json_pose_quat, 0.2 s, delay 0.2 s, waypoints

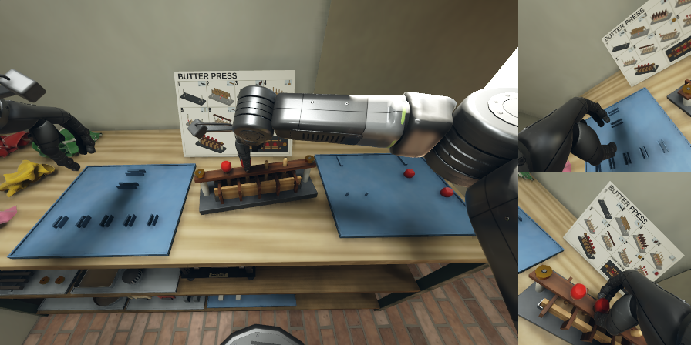R 538 91 139, 0 0 -100, 96 27 0, 21, tips 15 27 124, 24 62 126, 6 64 125, -10 42 58, -22 41 52. L 418 416 238, 0 0 -100, -97 -26 0, 36, tips 15 -21 124, 24 -72 126, 7 -72 125, -10 -40 66, -21 -39 59. Base. Head 6 37. Camera 155 11 495, 69 8 -72, 10 -100 -1
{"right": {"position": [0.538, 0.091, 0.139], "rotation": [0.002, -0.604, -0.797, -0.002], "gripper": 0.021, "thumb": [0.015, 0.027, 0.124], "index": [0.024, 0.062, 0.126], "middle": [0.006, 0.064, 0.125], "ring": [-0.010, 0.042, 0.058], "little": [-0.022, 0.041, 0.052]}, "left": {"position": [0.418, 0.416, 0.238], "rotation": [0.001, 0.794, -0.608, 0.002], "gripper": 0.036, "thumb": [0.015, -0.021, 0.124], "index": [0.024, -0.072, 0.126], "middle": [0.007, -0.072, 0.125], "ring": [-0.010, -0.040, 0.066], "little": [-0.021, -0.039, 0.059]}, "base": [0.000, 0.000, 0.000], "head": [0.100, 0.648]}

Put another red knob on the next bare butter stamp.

{"right": {"position": [0.538, 0.091, 0.137], "rotation": [0.002, -0.604, -0.797, 0.004], "gripper": 0.023, "thumb": [0.015, 0.026, 0.125], "index": [0.024, 0.063, 0.126], "middle": [0.006, 0.065, 0.125], "ring": [-0.011, 0.042, 0.057], "little": [-0.021, 0.040, 0.053]}, "left": {"rotation": [0.000, 0.795, -0.607, 0.000], "gripper": 0.037, "index": [0.024, -0.073, 0.126], "middle": [0.007, -0.073, 0.125]}, "base": [0.000, 0.000, 0.001], "head": [0.095, 0.650]}
